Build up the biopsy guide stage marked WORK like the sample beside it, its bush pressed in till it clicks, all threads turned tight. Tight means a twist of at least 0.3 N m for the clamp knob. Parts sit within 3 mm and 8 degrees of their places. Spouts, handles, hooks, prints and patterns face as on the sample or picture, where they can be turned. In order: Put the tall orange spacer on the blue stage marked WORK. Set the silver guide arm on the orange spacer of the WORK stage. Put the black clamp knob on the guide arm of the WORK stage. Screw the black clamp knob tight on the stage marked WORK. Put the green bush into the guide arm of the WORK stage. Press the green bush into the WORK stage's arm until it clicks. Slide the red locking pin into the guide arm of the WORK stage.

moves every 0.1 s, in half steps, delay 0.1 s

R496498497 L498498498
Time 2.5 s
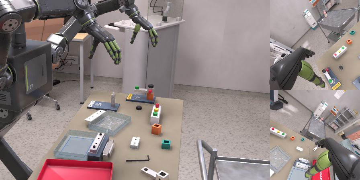C522 R477600574500600501595500468096t515488623i521606624m504606625r487607622l472604602e399555527 L518608675500600500405500531096t515512623i521394624m504394625r487393622l472396602e437585724

hold
Li501500500r500511501l500502501
L496496499i502500500m501500500r500542494l502524507
Lm502500500r502564467l506554496
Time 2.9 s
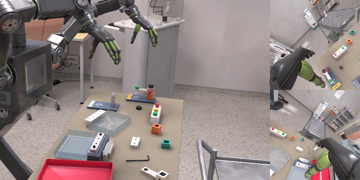C522 R477600574500600501595500468096t515488623i521606624m504606625r487607622l472604602e399555527 L519608675500600500405500531096t515512623i522395624m504394625r487400622l472398603e437585724

Lr503552448l507561468
Li501500500r502524456l504538454
Ll502512463
Lr500500495l500500483
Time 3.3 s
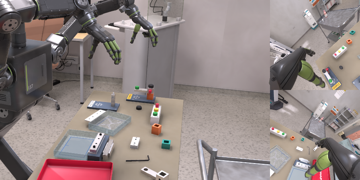C522 R477600574500600501595500468096t515488623i521606624m504606625r487607622l472604602e399555527 L518608675500600500405500531096t515512623i523395624m506394625r490461572l478462570e437585724

Lr500499495l501500494
Lr500499496
Ri501500500r500489501l500498501
Ri502500500m501500500r500458494l502476507
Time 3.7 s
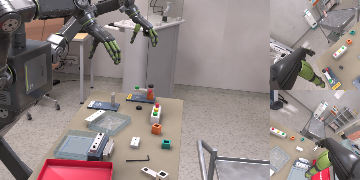C522 R477600574500600501595500468096t515488623i521606624m504606625r487606622l472604602e399555527 L518608675500600500405500531096t515512623i524395624m506394625r490460567l479461560e437585724

Rm502500500r502437467l506446496
Rm502500500r503449447l507439468
Ri501500500r502476456l505461455
Rr501496479l501489465
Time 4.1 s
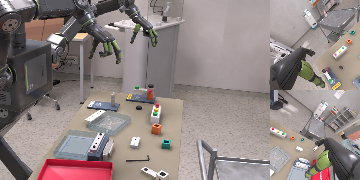C522 R477600574500600501595500468096t515488623i523606624m506606625r490540581l478542587e399555527 L518608675500600500405500531096t515512623i524395624m506394625r490460567l479461559e437585724

Rl500501483
Rr500500498
R498498500r500501496l501500497
R497502504504500501500
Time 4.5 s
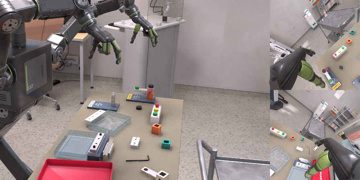C522 R477600574500600501595500468096t515488623i524605624m506606625r490540570l478539561e399555527 L518608675500600500405500531096t515512623i524395624m506394625r490460567l479461559e437585724

R496506512510498501500r500500498
R495510520516496504500r500500499
R496514528521496507500
R495516536529498508500
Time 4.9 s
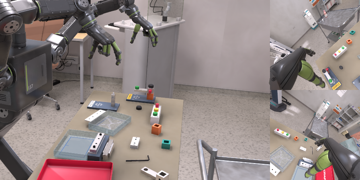C522 R477602578498600509595505470096t515488623i524605624m506606625r490540567l479539560e400556526 L518608675500600500405500531096t515512623i524395624m506394625r490460567l479461559e437585724

R492516543535498511500
R489514549541496513500
R489510555548496517500
R486504559554500517500
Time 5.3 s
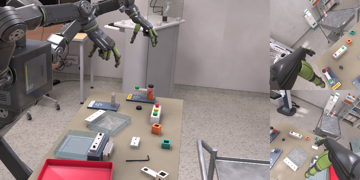C522 R476606589489593535595521476096t515488623i524605624m506606625r490540566l479539560e405561522 L518608675500600500405500531096t515512623i524395624m506394625r490460567l479461559e437585724

R484494560558502520500
R484484558563502525500
R485472554569504529500
R490460545572508534500
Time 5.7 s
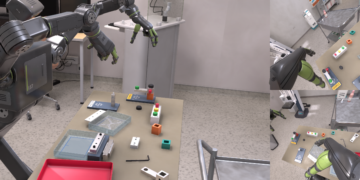C522 R473603604476566571589544489096t515488623i524605624m506606625r490540566l479539560e411570515 L518608675500600500405500531096t515512623i524395624m506394625r490460567l479461559e437585724

R496448532576512536500e530574460
R502436516579514541500
R512428498582516547500
R526424475584518552500
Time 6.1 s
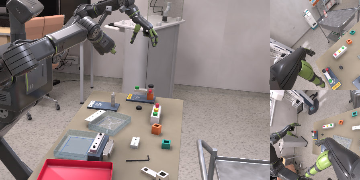C522 R473589611473509596573567514096t515488623i524605624m506606625r490540566l479539560e417585507 L519608675500600500405500531096t515512623i524395624m506394625r490460567l479461559e437585724

R539426451585522556500
R551430424587524558500
R560438399590524565500
R565448374595524571500
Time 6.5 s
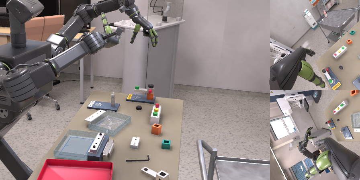C522 R484572598499443582548572550096t515488623i524605624m506606625r490540566l479539560e419603499 L518608675500600500405500531096t515512623i524395624m506394625r490460567l479461559e437585724

R555456358599522576500
R530460369595518571500
R495458402584512564500
R469460433573506556500
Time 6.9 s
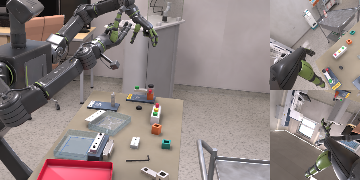C522 R495562568548416526526542587096t515488623i524605624m506606625r490540566l479539560e413620491 L519608675500600500405500531096t515512623i524395624m506394625r490460567l479461559e437585724

R452468451564502549500
R450484453560504548500
R460506438560508552500
R478540408565512559500e456516480
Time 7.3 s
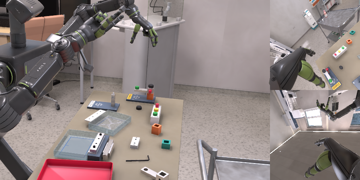C522 R487558556577438488519505598096t515488623i524605624m506606625r490540566l479539560e407623488 L518608675500600500405500531096t515512623i524395624m506394625r490460567l479461559e437586724

R499582369569520570500e452540481
R511618340571526576500e444554482
R509638340565528573500e441554486
R497640356557526568500e439548488
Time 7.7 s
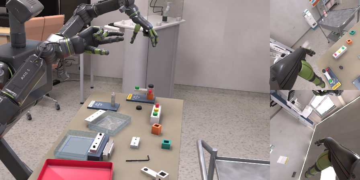C522 R488580527590497457541472587096t515488623i524605624m506606625r490540566l479539560e396630483 L518608675500600500405500531096t515512623i524395624m506394625r490460567l479461559e437585724

R480638378552524563500e443538492
R463632396550522561500e444530495
R451620417547518557500e448526497
R441608432541514554500e448516497
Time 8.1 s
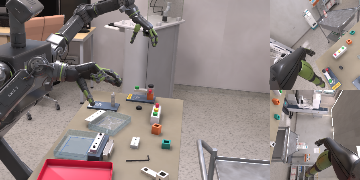C522 R482611502570554454568467566096t515488623i524605624m506606625r490540566l479539560e383639481 L518608675500600500405500531096t515512623i524395624m506394625r490460567l479461559e437585724

R432596447538512549500e446510497
R429580460536512545500e452502498
R427566470533510543500e458504500
R428554478529506538500e464498501
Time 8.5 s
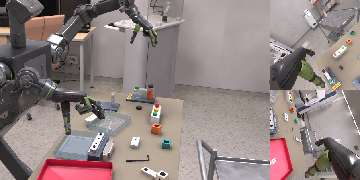C522 R466632492542585469583478551096t515488623i524605624m506606625r490540566l479539560e371642481 L518608675500600500405500531096t515512623i524395624m506394625r490460567l479461559e437586724

R433542487526504536500e466494499
R437534492524504531500e470492500
R442524496523502527500e474492501
R448518497519500525500e476492501
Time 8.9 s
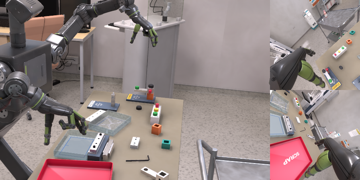C522 R452642490519597486589489545096t515488623i524605624m506606625r490540566l479539560e363641481 L518608675500600500405500531096t515512623i524395624m506394625r490460567l479461559e437585724

R456510500515500520500
R462506501512500518500
R467504502510500515500
R476502501509500511500
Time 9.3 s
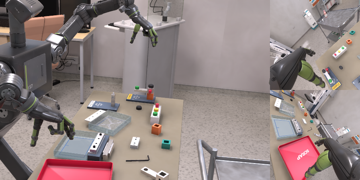C522 R442644490505600496590497545096t515488623i524605624m506606625r490540566l479539560e359639481 L518608675500600500405500531096t515512623i524395624m506394625r490460567l479461559e437585724

R484502502505500507500
R490500501
R494498501502500502500
hold
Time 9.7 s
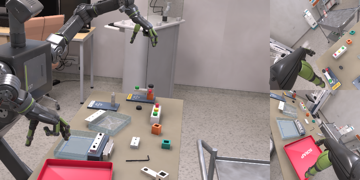C522 R439645490500600500590500544096t515488623i524605624m506606625r490540566l479539560e357639481 L518608675500600500405500531096t515512623i524395624m506394625r490460567l479461559e437585724

hold
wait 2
L499500506500498500500
L500502516498496500500
L502506529494492499500
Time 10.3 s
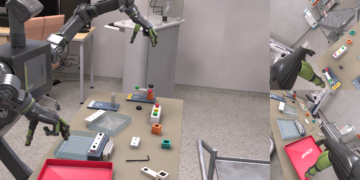C522 R439645490500600500590500544096t515488623i524605624m506606625r490540566l479539560e357639481 L518608675500600500405500531096t515512623i524395624m506394625r490460567l479461559e437585724

L505510541492488499500e488522517
L505516551492486499500e483526520
L504522557490484501500e485534522
L504530559488482502500e484544526
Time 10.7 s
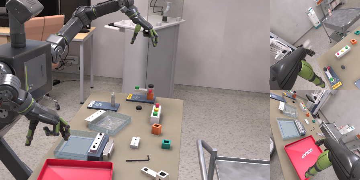C522 R439645491500600500590500544096t515488623i524605624m506606625r490540566l479539560e357639481 L519611683500600495403502523096t515512623i524395624m506394625r490460567l479461559e435590728

L506540561486482502500e486552526
L508550560484482502500e489558525
L511562552481482504500e493566521
L513570540481484506500e502574516
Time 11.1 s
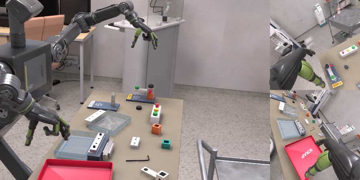C522 R439644491500600500590500544096t515488623i524605624m506606625r490540566l479539560e357639481 L521619696500599484400502510096t515512623i524395624m506394625r490460567l479461559e432601733

L517578524481486508500e507578511
L522586505481488508500e520580505
L525588481483492508500e529584494
L528588455483498510500e541580483
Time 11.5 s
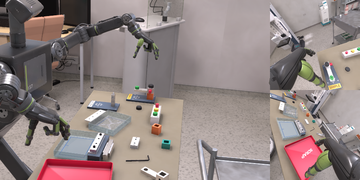C522 R439644491500600500590500544096t515488623i524605624m506606625r490540566l479539560e357639481 L524636701498595470400498499096t515512623i524395624m506394625r490460567l479461559e433618736

L534580430483504508500e548576472
L539572404487508506500e558570461
L538560384491510505500e567558450
L536544366494514503500e572544441
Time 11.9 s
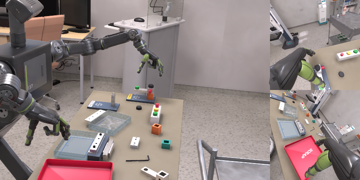C522 R439644491500600500590500544096t515488623i524605624m506606625r490540566l479539560e357638481 L531654687491591458400491501096t515512623i524395624m506394625r490460567l479461559e443635730

L530530351496518501500e575530433
L523516346500522500500e574514429
L515504345504524497500e573500425
L508494350507524495500e566484426
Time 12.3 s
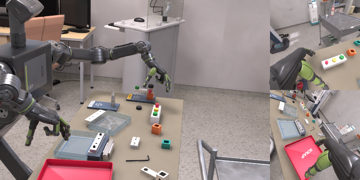C522 R439645491500600500590500544096t515488623i524605624m506606625r490540566l479539560e357638481 L538662656484589458402489514096t515512623i524395624m506394625r490460567l479461559e460642716

L500488361509522493500e560474427
L495484374511520493500e554464429
R498498502 L491482388515520492500e545454433
L491478402518518488500e539448437
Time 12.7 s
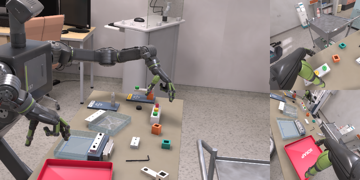C522 R439645490500600500590500544096t515488623i524605624m506606625r490540566l479539560e357638481 L539661625480592467405491530096t515512623i524395624m506394625r490460567l479461559e473636700

L491478414518514488500e530448441
L491478428516512488500e526450443
L494476441516512486500e521452450
L494476451516510486500e512454455
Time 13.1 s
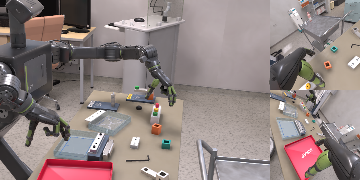C522 R439645490500600500590500544096t515488623i524605624m506606625r490540566l479539560e357638481 L538657607485597482409493540096t515512623i524395624m506394625r490460567l479461559e480625687

L497478461516506486500e507454463
L498482471514504488500e504458468
L499480478512504489500e501464474
L498484484509504491500e501472478
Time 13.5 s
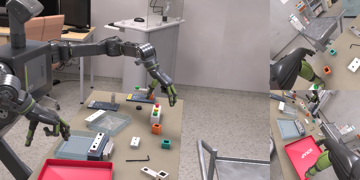C522 R439645490500600500590500544096t515488623i524605624m506606625r490540566l479539560e357638481 L538652598494600494411497545096t515512623i524395624m506394625r490460567l479461559e482615678

L499488490507502493500e500482484
L499492496505502495500e502488486
L500494500
hold
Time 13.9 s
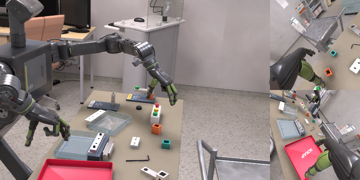C522 R439645490500600500590500544096t515488623i524605624m506606625r490540566l479539560e357638481 L538650595499600500411499547096t515512623i524395624m506394625r490460567l479461559e482611675

hold
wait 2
L497498504
L495496505
hold
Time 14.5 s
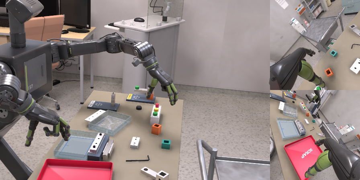C522 R439645490500600500590500544096t515488623i524605624m506606625r490540566l479539560e357638481 L538650595500600500412500547096t515512623i524395624m506394625r490460567l479461559e482611674

hold
hold
L500510502t500495501i500507501m500506500
L500524502t500488501i500515501m500512500
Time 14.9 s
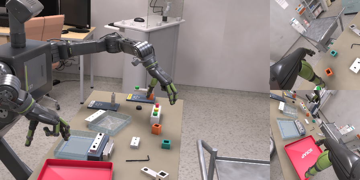C522 R439645490500600500590500544096t515488623i524605624m506606625r490540566l479539560e357638481 L538650595500600500412500547096t515512623i524395624m506394625r490460567l479461559e482610675

L499542504t500488501i500514501m500512500
L499554504t500487500i500511500m500512500
L500568502t500488500i500511500m500512500
L500572502t500488500m500512500e502528500
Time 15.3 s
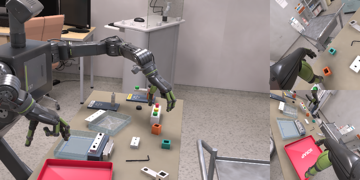C522 R439645490500600500590500544096t515488623i524605624m506606625r490540566l479539560e357638481 L538660595500600500412500547071t515497624i524412626m506409625r490460567l479461559e483615676

L500568502t500489500i500504500m500505500r500500499
L498556502t500497500i500502500m500504500
L498540502t500489499i500507499m500506499l500499499
L498528502t501477496i499514498m500513497r500500497l500500498
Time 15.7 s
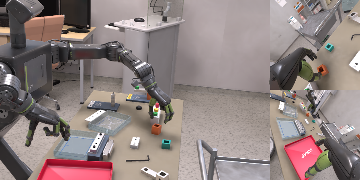C522 R439645490500600500590500544096t515488623i524605624m506606625r490540566l479539560e357638481 L538674595499600500412499547053t515486624i524419626m506418625r490460566l479461559e483621676

L500512502t500502500i500499500m501500500r500500501l500500501
Lr500500501l500500501
Lm500493502
hold
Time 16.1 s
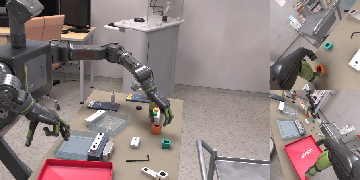C522 R439645490500600500590500544096t515488623i524605624m506606625r490540566l479539560e357638481 L538677595500600500412500547048t515484624i524421625m507421625r490460566l479461559e483623676

L497500504
L495506509500498500500
L490516515
L490524513500498500500
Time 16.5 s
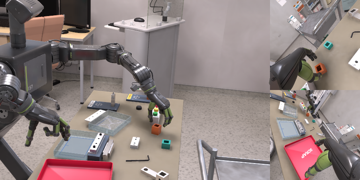C522 R439645490500600500590500544096t515488623i524605624m506606625r490540566l479539560e357638481 L538678596500600500411500546053t515487624i524419625m506419626r490460566l478461559e483623676

L495528507
L499526504
L500522502
L498512502
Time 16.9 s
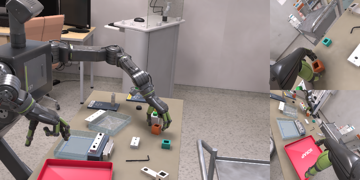C522 R439645490500600500590500544096t515488623i524605624m506606625r490540566l479539560e357638481 L537684597500600500411499546053t515487624i524419625m506419626r490460566l478461559e482626677

hold
hold
hold
Lt500494500i500505500m500505500
hold
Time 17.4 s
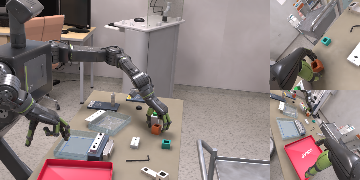C522 R439645490500600500590500544096t515488623i524605624m506606625r490540566l479539560e357638481 L537685597500600500411499546052t515487624i524419625m506419626r490460566l478461559e482627677

Lt500494500i500505500m500505500
Lt500496500i500505500m500505500
Lt500496500i500505500m500505500
Li500505500m500506500
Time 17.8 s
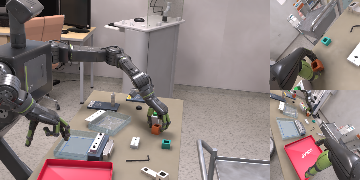C522 R439645490500600500590500544096t515488623i524605624m506606625r490540566l479539560e357638481 L537685597500600500411499546039t515480624i524426625m506426626r490460566l478461559e482627677

Lt500496500i500505500m500506500
Lt500496500i500505500m500506500
Lt500501500i500505500m500503500
Lt500495499i500502499m500503499
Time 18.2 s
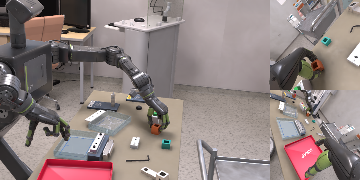C522 R439645490500600500590500544096t515488623i524605624m506606625r490540566l479539560e357638481 L537685597500600500411499546031t515478625i524432626m506432626r490460566l478461559e482627677

Lt501483496i499506498m500507497r500500497l500500498
Lt502472492i499510497m500511495l501500497
L500488502t503471490i498513496m500513494r500500497
L500470502t502471491i498514496m499514494r500500497l501499497
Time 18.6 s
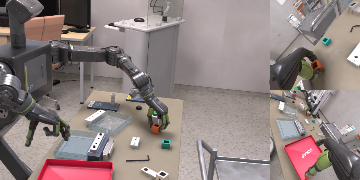C522 R439645490500600500590500544096t515488623i524605624m506606625r490540566l479539560e357638481 L537685597499600500411499546028t515476624i524432625m506433625r490460564l479461557e482627677

L498444502t502472491r500500497e502468502
L497422504r500500497l500499498
L497408504r500500497l500500498
L497406504
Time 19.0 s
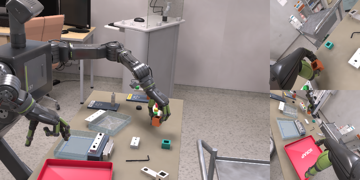C522 R439645490500600500590500544096t515488623i524605624m506606625r490540566l479539560e357638481 L537672597500600500411500545028t515476624i523433625m506433625r490460560l479460554e482621678

L498418502r500499497l500499498
L500438502
L500464502
L500484502r500499499l500499499
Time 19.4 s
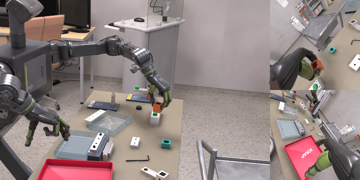C522 R439645490500600500590500544096t515488623i524605624m506606625r490540566l479539560e357638481 L537657597500600500411500546028t515476624i523433625m506433625r490459557l478459552e482615678

hold
hold
Lr500499499 B500500501
B499502508
B498506522
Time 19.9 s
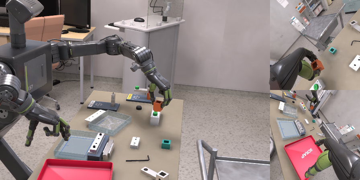C522 R439645490500600500590500544096t515488623i524605624m506606625r490540566l479539560e357638481 L537656597499600500411499545028t515476624i523433625m506433625r490458557l478458551e482614677

B497511539
B495515553
B494518563
B493520569
